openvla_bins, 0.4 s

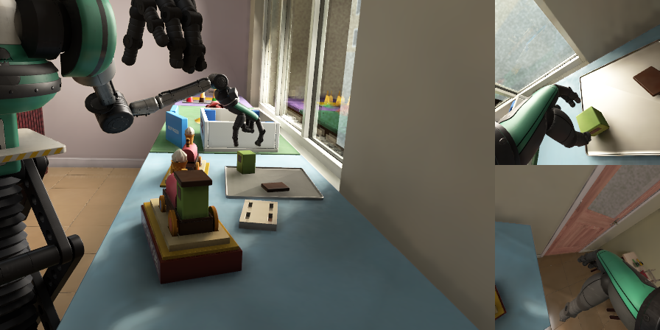R -101 -124 443, -5 96 27, 78 20 -59, 96, tips 15 -12 123, 21 106 124, 4 106 125, -13 107 122, -28 104 102. L 0 -76 1283, -4 96 27, -93 6 -36, 62, tips 15 -8 125, 24 -85 125, 6 -85 125, -10 -40 66, -22 -39 60. Base. Camera 1198, 5 -96 -27

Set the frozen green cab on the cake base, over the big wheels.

128 128 128 128 128 128 255 128 128 128 128 128 128 128 128 128 128 128 128 128 128 128 129 133 129 128 125 126 164 128 128 128 128 128 128 128 128 128 128 128 128 128 128 128 128 128 128
